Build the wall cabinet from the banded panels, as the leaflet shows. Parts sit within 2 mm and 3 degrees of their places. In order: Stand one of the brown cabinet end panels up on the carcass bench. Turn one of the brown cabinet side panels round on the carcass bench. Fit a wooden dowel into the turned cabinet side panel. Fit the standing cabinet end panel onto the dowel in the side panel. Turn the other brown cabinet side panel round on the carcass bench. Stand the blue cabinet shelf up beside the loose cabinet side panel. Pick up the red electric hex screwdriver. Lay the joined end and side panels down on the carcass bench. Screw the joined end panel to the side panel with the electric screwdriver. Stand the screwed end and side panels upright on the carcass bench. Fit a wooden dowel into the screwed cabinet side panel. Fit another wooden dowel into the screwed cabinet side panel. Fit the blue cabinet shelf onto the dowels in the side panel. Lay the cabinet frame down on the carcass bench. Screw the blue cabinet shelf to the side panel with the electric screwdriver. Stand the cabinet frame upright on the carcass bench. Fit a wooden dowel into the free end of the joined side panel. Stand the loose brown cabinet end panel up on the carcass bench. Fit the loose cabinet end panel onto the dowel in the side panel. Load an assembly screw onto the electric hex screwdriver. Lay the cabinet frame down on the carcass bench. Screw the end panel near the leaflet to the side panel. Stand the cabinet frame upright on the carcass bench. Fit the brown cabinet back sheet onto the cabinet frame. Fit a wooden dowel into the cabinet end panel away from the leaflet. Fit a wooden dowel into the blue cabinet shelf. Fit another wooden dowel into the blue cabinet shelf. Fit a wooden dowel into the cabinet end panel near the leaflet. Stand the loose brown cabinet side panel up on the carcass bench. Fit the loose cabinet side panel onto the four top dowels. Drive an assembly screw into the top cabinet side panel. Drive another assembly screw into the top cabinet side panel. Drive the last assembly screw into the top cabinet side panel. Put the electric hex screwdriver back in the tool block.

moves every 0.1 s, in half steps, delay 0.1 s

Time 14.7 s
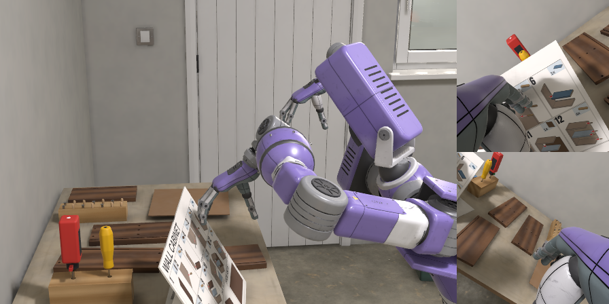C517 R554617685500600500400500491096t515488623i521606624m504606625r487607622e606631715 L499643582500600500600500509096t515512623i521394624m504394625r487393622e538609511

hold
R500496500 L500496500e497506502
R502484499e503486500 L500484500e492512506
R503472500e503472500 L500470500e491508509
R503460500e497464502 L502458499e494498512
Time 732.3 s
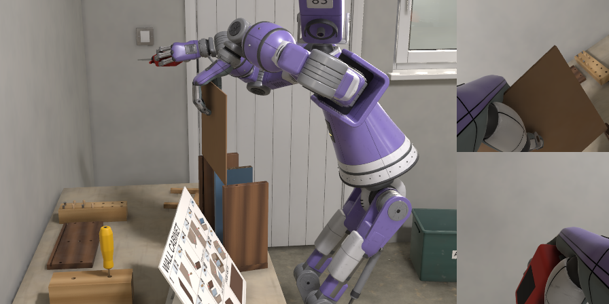C517 R444586794427534559434484427033t497521621i524565624m505574626r485567622e530611835 L486599662506600498599495513000t515459624i521446625m504448624r488450621e554565607

L504500499498498500500
L502498500
L500498500
L500498498500502500500
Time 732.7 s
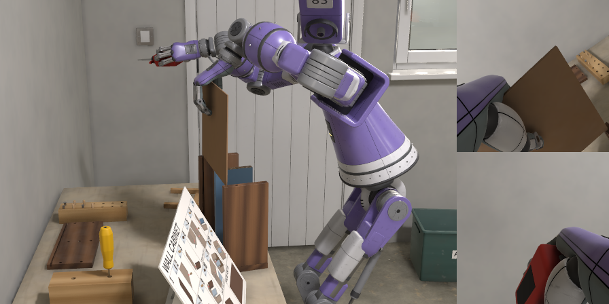C517 R444586794427534559434484427033t497521621i524565624m505574626r485567622e530611835 L487599661505600498599495515000t515459624i521446625m504448624r488450621e554565607

hold
L500500498
hold
hold
L502498500
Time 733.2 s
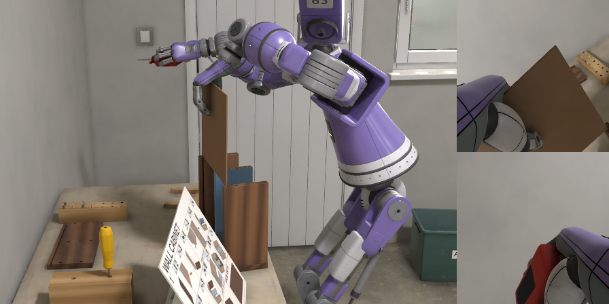C517 R444586794427534559434484427033t497521621i524565624m505574626r485567622e530611835 L486599661505600498599495514000t515459624i521446625m504448624r488450621e554565607

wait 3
L500502498
L501506498
L501504498502500500500
hold
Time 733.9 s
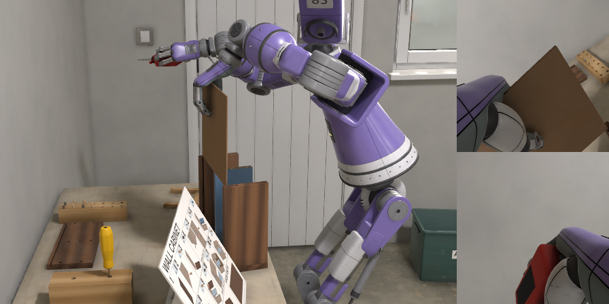C517 R444586794427534559434484427033t497521621i524565624m505574626r485567622e530611835 L487599661505600498599495514000t515459624i521446625m504448624r488450621e554566607

hold
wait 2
L500500498498498500500
hold
hold
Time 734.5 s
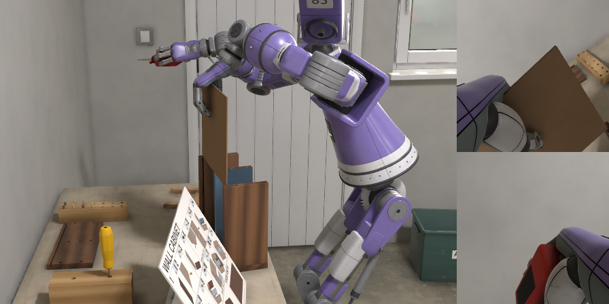C517 R444586794427534559434484427033t497521621i524565624m505574626r485567622e530611835 L486599660505600499599495514000t515459624i521446625m504448624r488450621e555566606

hold
L502496500
L502496500502502500500
L502496500
L502498500500500500500
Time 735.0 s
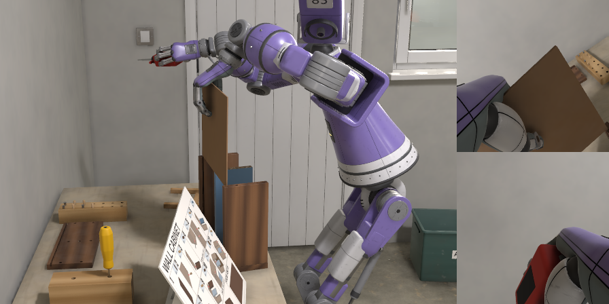C517 R444586794427534559434484427033t497521621i524565624m505574626r485567622e530611835 L487599660505600500599495514000t515459624i521446625m504448624r488450621e555566606

hold
hold
L499502502498500499500
L499504502496500499500
L498504500
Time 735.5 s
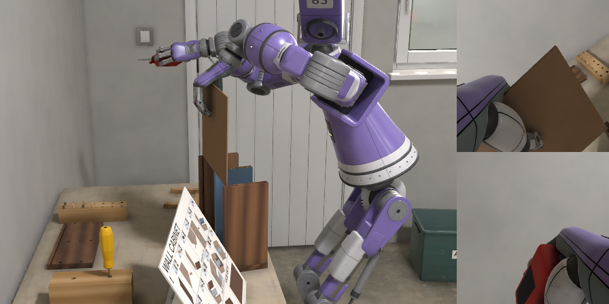C517 R444586794427534559434484427033t497521621i524565624m505574626r485567622e530611835 L487599661506600499599495514000t515459624i521446625m504448624r488450621e555566606

hold
hold
L502500500
hold
hold
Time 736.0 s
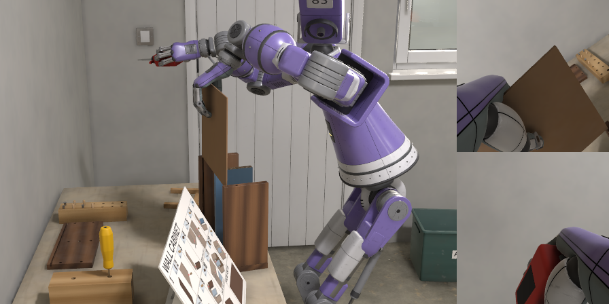C517 R444586794427534559434484427033t497521621i524565624m505574626r485567622e530611835 L486600661506600498599495514000t515459624i521446625m504448624r488450621e554566607

hold
L500500500
L500502500
hold
L500502500
L500502500
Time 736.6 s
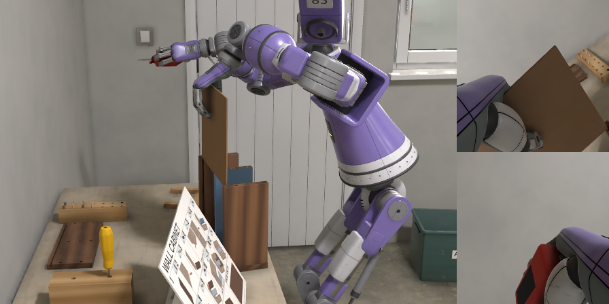C517 R444586794427534559434484427033t497521621i524565624m505574626r485567622e530611835 L486601661506600498599495514000t515459624i521446625m504448624r488450621e554566607

L502504500
hold
L500502500
hold
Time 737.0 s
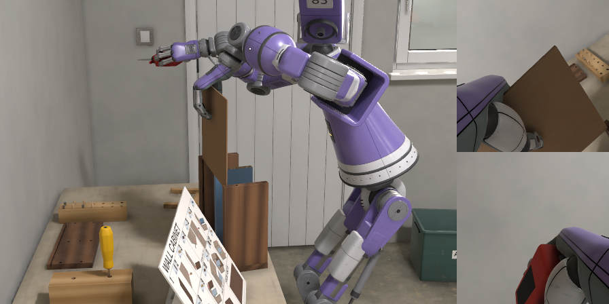C517 R444586794427534559434484427033t497521621i524565624m505574626r485567622e530611835 L486601661506600498599495514000t515459624i521446625m504448624r488450621e554567606

Lt500463478r501505497
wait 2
L500502502e500494502
Rt512548480i496477491r502492498 L501506504498500499500e499490502
L499508504496500499500
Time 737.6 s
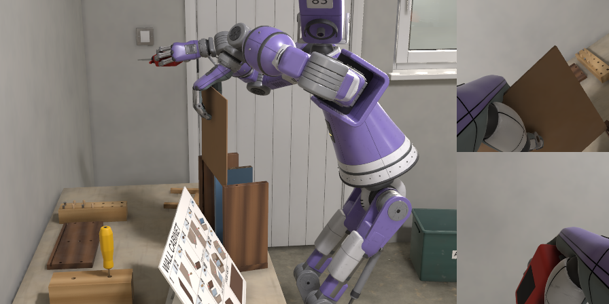C517 R444586794427534559434484427033t497521621i524565624m505574626r485567622e530612835 L486602661506600498599495514000t515459624i521446625m504448624r488450620e554566607

L499508504496500499500
Ri498476490m500481493r503492498 L499510506496500499500i498526485r500504498
L499508504
L500504502
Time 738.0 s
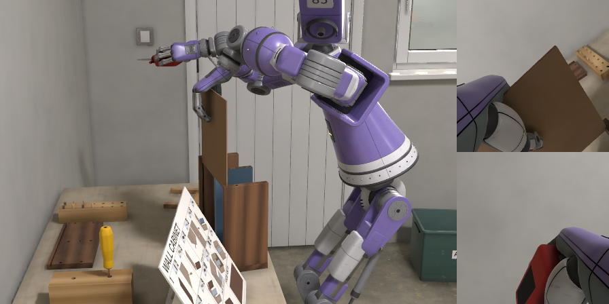C517 R444586794427534559434484427033t497521621i523565624m504574626r485567622e530611835 L486604662506600495599494514000t515459624i521446625m504448624r488450620e552565607

Ri495479491
hold
hold
Ri497477490 L500514500
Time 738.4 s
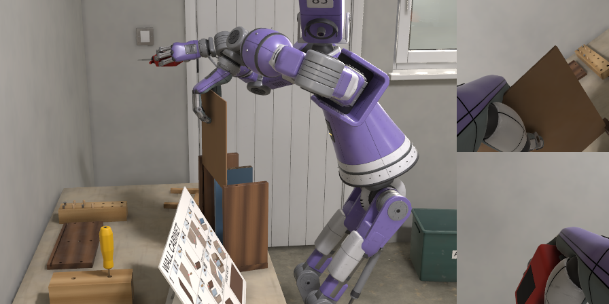C517 R444586794427534559434484427033t497522621i523565624m505574626r486567622e530611835 L486605662506600495599494515000t515459624i521447625m504448624r487450620e552565608

L500530500500500498500
L500538500
L500542500
L500552500
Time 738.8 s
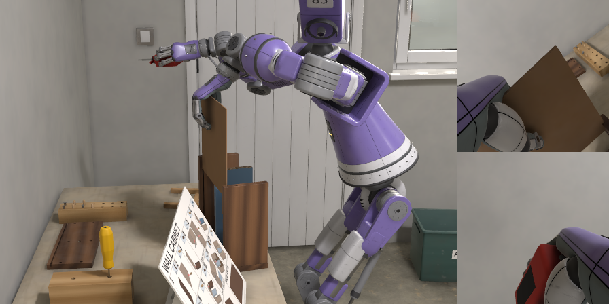C517 R444586794427534559434484427032t497522621i525564624m505574626r486567622e530611835 L486610662507600495599494515000t515459624i521447625m504448624r487450620e552567607

L500560500
L500566500
L502568500e496522499
L502566500e496518499
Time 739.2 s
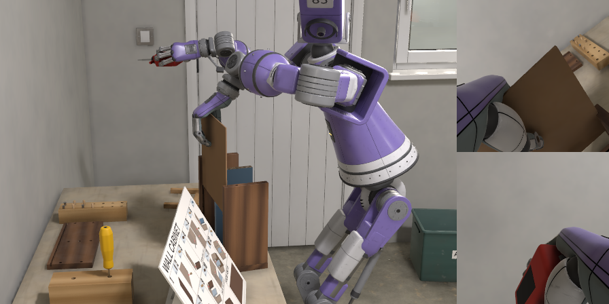C517 R444586794427534559434484427032t497522621i525564624m505574626r486567622e530611835 L486623662507600495599493515000t515459624i521447625m504448624r487450620e551573606

L502566500e494518499
L500562500
L500564500
L500564500
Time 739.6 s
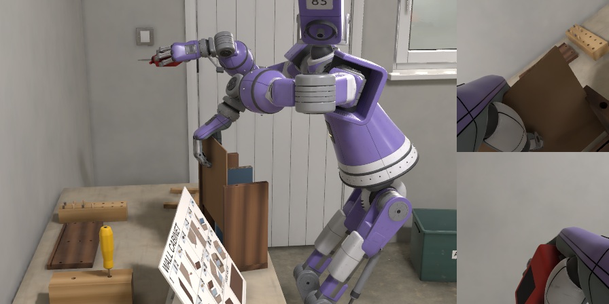C517 R444587794427534559434484427032t497522621i525564624m505574626r486567622e529612835 L486638662507600495599493515000t515459624i521447625m504448624r487450620e550577606

L502564500
L502554500
L502542500
L500522500
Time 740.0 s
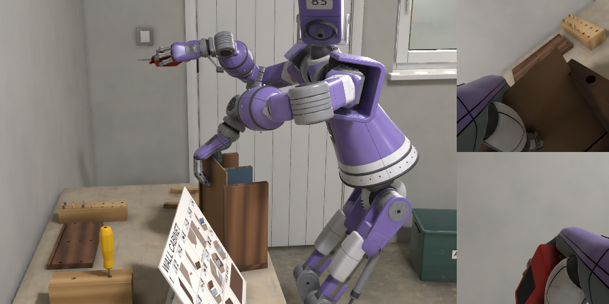C517 R444586794427534559434484427032t497522621i525564624m505574626r486567622e529612835 L486652662507600495599494515000t515459624i521447625m504448624r487450620e547583607

hold
Rt514548480r502491497
hold
hold
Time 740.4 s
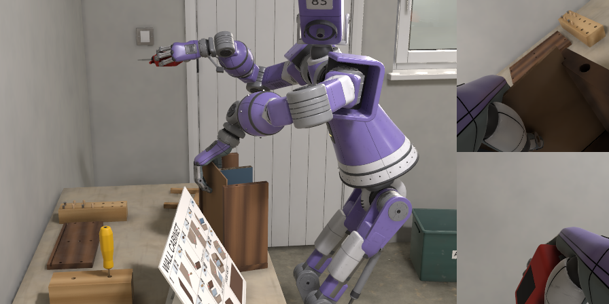C517 R444586794427534559434483427033t497521621i525564624m505574626r486567622e529612835 L486655662507600495599494515000t515459624i521447625m504448624r487450620e547584607

hold
L502502500
L500506500
L500508500
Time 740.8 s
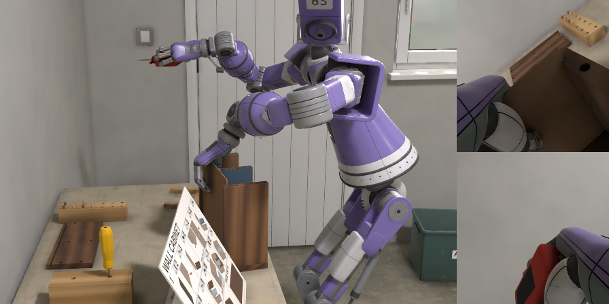C517 R444586794427534559434484427033t498521621i525564624m505574626r486567622e529612835 L486655662507600495599494515000t515459624i521447625m504448624r487450620e547584607

L500508500
L502510500
L502510500
L500510500
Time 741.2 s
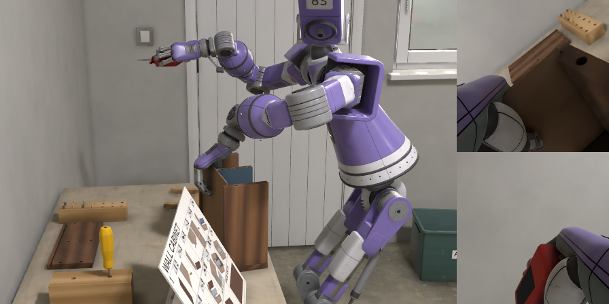C517 R444586794427534559434484427033t498521621i525564624m505574626r486567622e529612835 L486657662507600495599494515000t515459624i521447625m504448624r487450620e547585607

L500510500e493498506
L500498500
hold
L500500500
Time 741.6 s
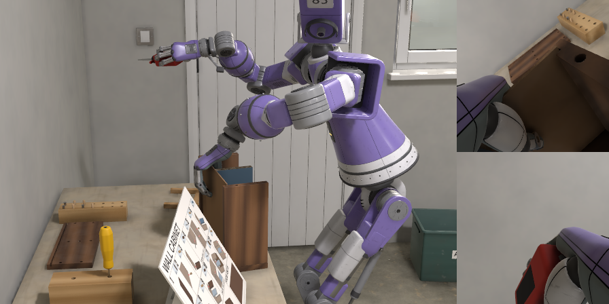C517 R444586794427534558434483427033t498521621i525564624m505574626r486567622e530611835 L486658662507600495599494515000t515459624i521447625m504448624r487450620e546585607

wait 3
Lt500467482i498522488m501508495r501503499
L500500500500498500500t499485494i499510496m500504498r500501500
Lt500501500i500499500m499500500r500499500
Lt500501500i500499500m499499500
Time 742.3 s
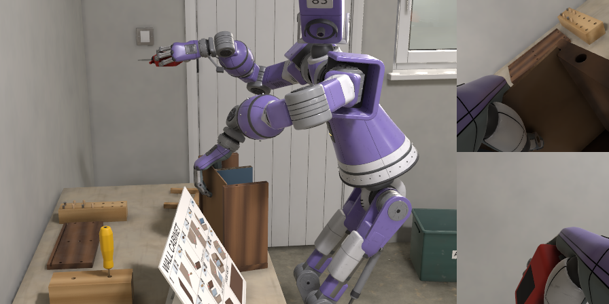C517 R444586794427534559434484427033t498521621i525564624m505574626r486567622e530611835 L486658662507600495599494515000t515459624i521446625m505448624r487450621e546585607

Lt500501500i500498500m500498500r500498500
Lt500501500i500498500m500498500r500497500
Lt500504499i500496500m500496500r500495500
Lt500509499i500493500m500492500r500490500
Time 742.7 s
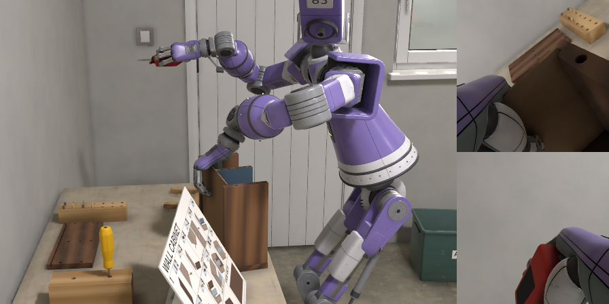C517 R444586794427534559434483427033t498521621i525564624m505574626r486567622e530611835 L486658662507600495599494516002t515462625i521444625m504446625r487448621e546585607

Lt500507500i500495500r500491501
Lt500504501m500496501
Lt500500501
hold
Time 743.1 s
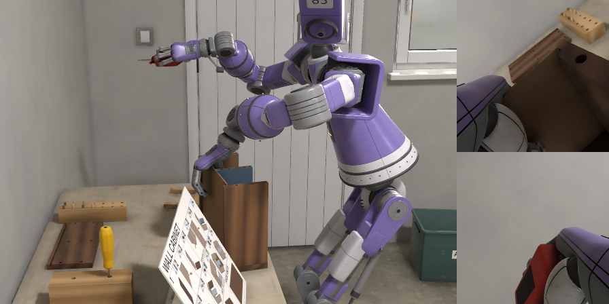C517 R444586794427534559434484427033t498521621i525564624m505574626r486567622e530611835 L486658662507600495599494516017t515470624i521438625m504438625r487438621e546585607

Rt512548479i495476489m500481493
hold
hold
L502482500
L502462500
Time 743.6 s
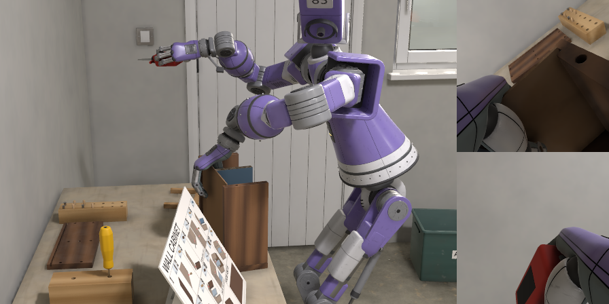C517 R444586794427534559434484427033t497521621i522565624m506573626r485567622e530611835 L486658662507600495599494516016t515469625i521438625m504438625r487437622e546585607

L500444500
L500432500500502500500
L502426500
L502426500
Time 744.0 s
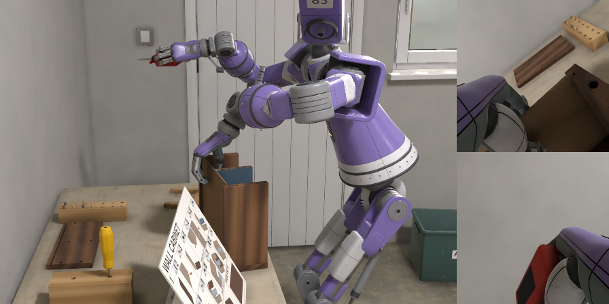C517 R444586794427534559434483427033t496521621i522565624m505573626r485567622e530611835 L486646662507600495599494515016t515469625i521438625m504438625r487437622e549581606

L500424500
L500422500
L500424500
L500428500
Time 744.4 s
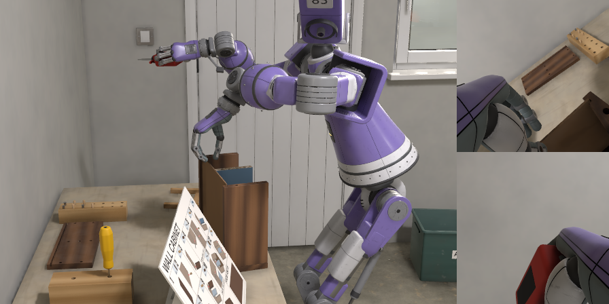C517 R444586794427534559434483427033t496521621i522565624m505573626r485567622e530611835 L486629662507600495599494515016t515469625i521438625m504438625r487437622e551576606

L500448500e501474506
L500466500
L500482500
hold
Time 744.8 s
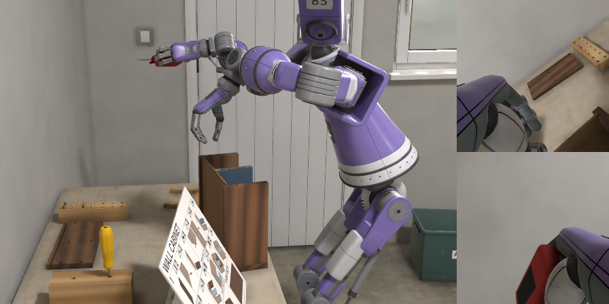C517 R444587794427534559434484427033t496521621i522565624m506573626r485567622e529612835 L486617662507600495599494515016t515469625i521438625m504438625r487437622e552571606

L500500500
hold
hold
B501502494
B503506484
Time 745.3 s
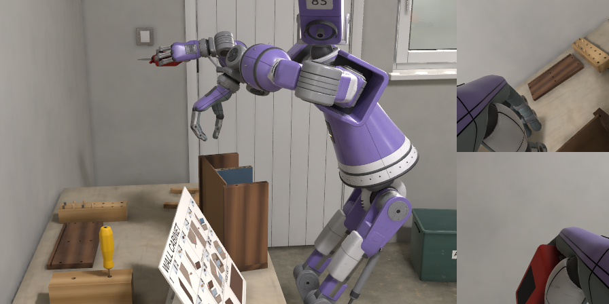C517 R444586794427534559434484427033t496521621i522565624m505573626r485567622e529612835 L486616662507600495599494515016t515469625i521438625m504438625r487437622e551570606

B505510472
B507514462
B510517451
B512520443
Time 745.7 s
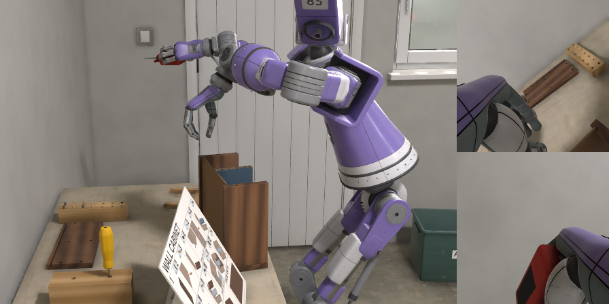C517 R448586801431534564428483432033t496521621i522565624m505573626r485567622e536612835 L480616667507600494600494507016t515469625i521438625m504438625r487437622e541570606

B513523436
B514524431
B515525427
B515526424
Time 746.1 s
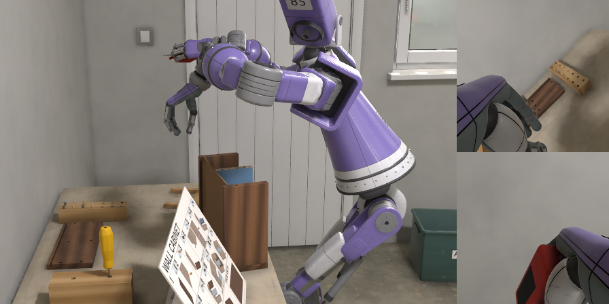C517 R460586817445534576417483447033t496521621i522565624m505573626r485567622e553612834 L465617679506600493599494488016t515469625i521438625m504438625r487437622e513570608

B516527422
B516527423
B515526428
B513524433
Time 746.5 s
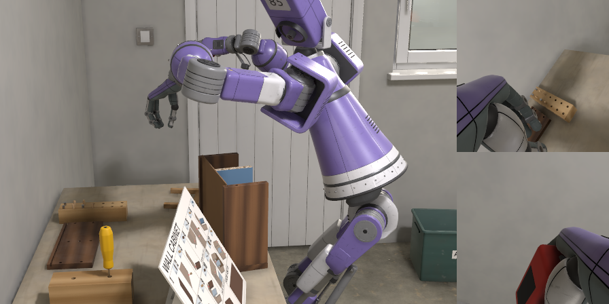C517 R478586833464534587407483468033t496521621i522565624m505573626r485567622e573612827 L451616697504600492593494465016t515469625i521438625m504438625r487437622e481570617

B512521438
B511519444
B509516454
B507513463
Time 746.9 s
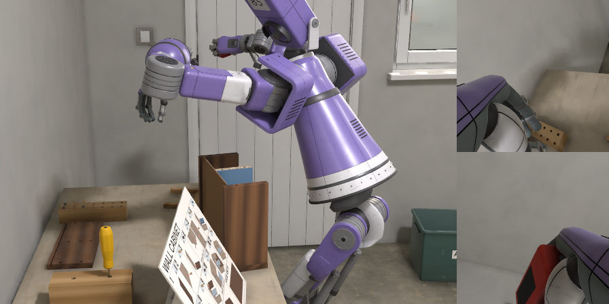C517 R496586842482534592402483487033t496521621i522565624m505573626r485567622e588612819 L443616715502600491585494447016t515469625i521438625m504438625r487437622e457570630

B505509474
B503505485
hold
hold
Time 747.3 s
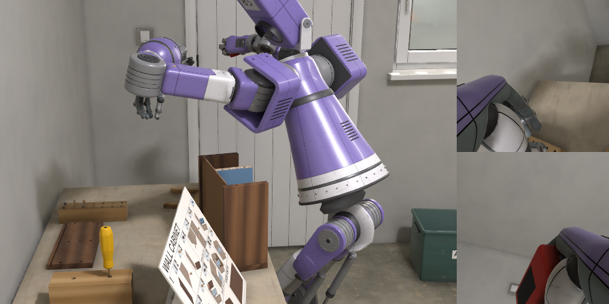C517 R504586846490534593401484495033t496521621i522565624m505573626r485567622e594612814 L440617723501600491580494440016t515469625i521438625m504438625r487437622e447570637

hold
hold
hold
hold
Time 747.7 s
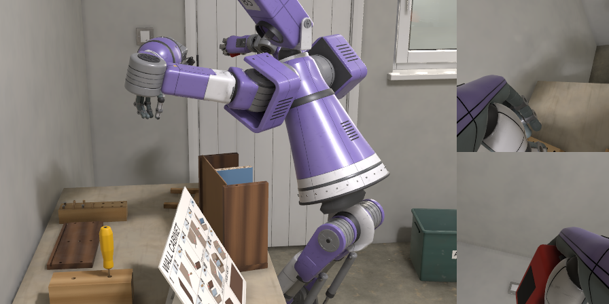C517 R504586846490534593401483495033t496521621i522565624m505573626r485567622e594612814 L440616723501600491580494440016t515469625i521438625m504438625r487437622e447570637

hold
E495502
E476509
E446522
E412536
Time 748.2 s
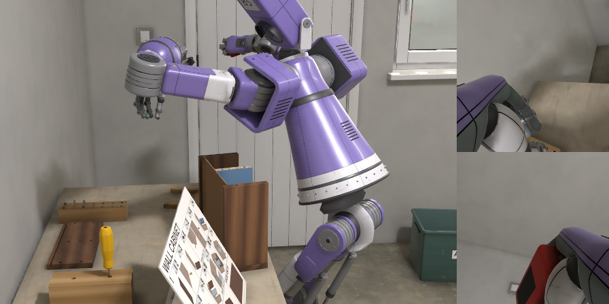C517 R504586846490534593401483495033t496521621i522565624m505573626r485567622e594612814 L440617723501600491580494440016t515469625i521438625m504438625r487437622e447570637

E383549
E367556
E363557
E372553
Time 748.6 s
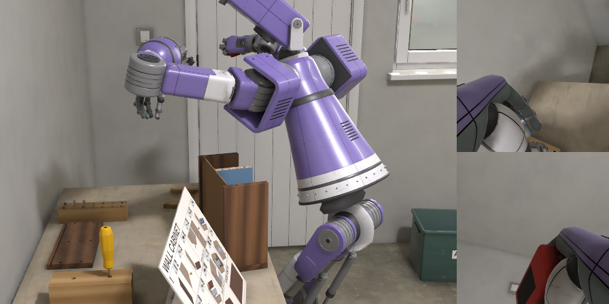C517 R504586846490534593401484495033t496521621i522565624m505573626r485567622e594612814 L440617723501600491580494440016t515469625i521438625m504438625r487437622e447570637

E394543
E429529
hold
hold
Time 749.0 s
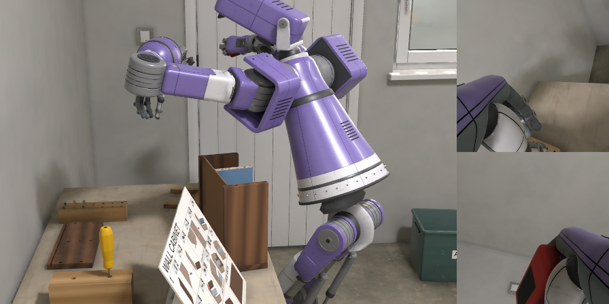C517 R504586846490534593401484495033t496521621i522565624m505573626r485567622e594612814 L440617723501600491580494440016t515469625i521438625m504438625r487437622e447570637

hold
hold
hold
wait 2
L512518505500496500500
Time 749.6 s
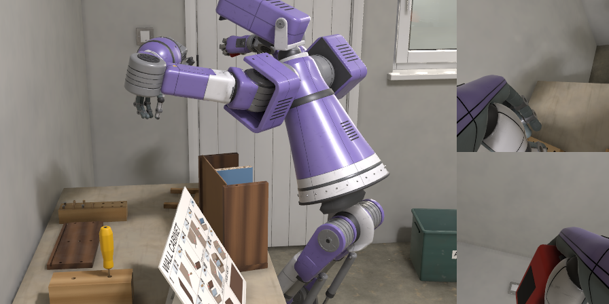C517 R504586846490534593401484495033t496521621i522565624m505573626r485567622e594612814 L440617723501600491580494440016t515469625i521438625m504438625r487437622e447570637

L524538512503490501500
L535558520503486501500
L544574525503482501500
L552584527503478501500e477512579
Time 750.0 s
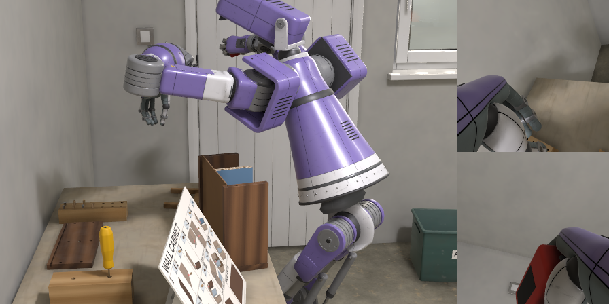C517 R504586846490534593401484495033t496521621i522565624m505573626r485567622e594612814 L445624726502600492584495446016t515469625i521438625m504438625r487437622e445572642

L553586529504478503500
L553584529504478503500
L553586529503478501500
L553590529503476501500
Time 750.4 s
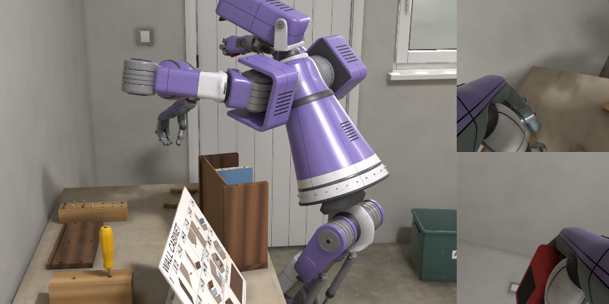C517 R504586846490534593401484495033t496521621i522565624m505573626r485567622e593612814 L456643732501600495592497460016t515469625i521438625m504438625r487437622e440577662

L552586527505478502500e508560599
L555588528505478502500e519568598
L552586527503478501500e525574588
L551584526503478501500e530576577
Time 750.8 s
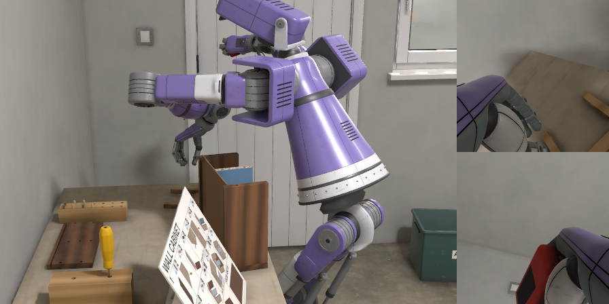C517 R504586846490534593401483495033t496521621i522565624m505573626r485567622e593612814 L468662739501600498597499476016t515469625i521438625m504438625r487437622e441590684

L544572525503482501500e534568561
L534556519503486501500e529552544
L523536511503490501500
L512518505
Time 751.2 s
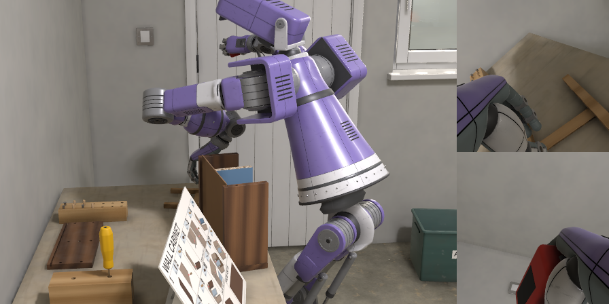C517 R504586846490534593401484495033t496521621i522565624m505573626r485567622e593612814 L478678744500600499599500490016t515469625i521438625m504438625r487437622e448605698

hold
hold
hold
Rt513548480m498482493r503492498 L500518500
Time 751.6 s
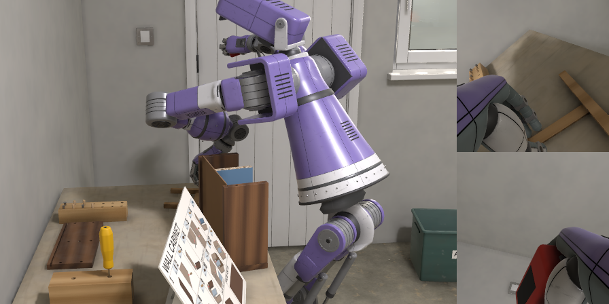C517 R504586846490534593401484495033t496521621i522565624m505573626r485567622e594612814 L479681745500600500600500492016t515469625i521438625m504438625r487437622e449608700

L499536498
L499546498
L499550498e510524502
L498546496e508520503
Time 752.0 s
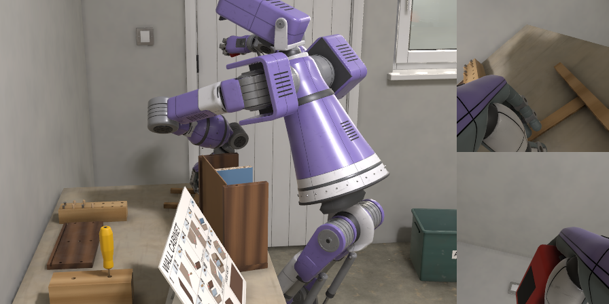C517 R504586846490534593401484495033t496521621i522565624m504574626r485567622e594612814 L479689745500600500600500492016t515469625i521438625m504438625r487437622e451612699

L496538493500498500500e505518497
L495522482500496500500e500512487
L494508474500494500500e494504480
L492500471500494500500e489500479
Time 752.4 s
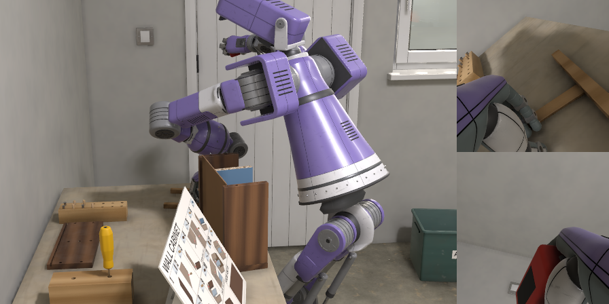C517 R504586846490534593401483495033t496521621i522565624m504574626r485567622e594612814 L478695742500600500600500494016t515469625i521438625m504438625r487437622e452615699

L492500471500494500500e489498479
L490500471500494500500
L490500471500494500500
L492500471500494500500
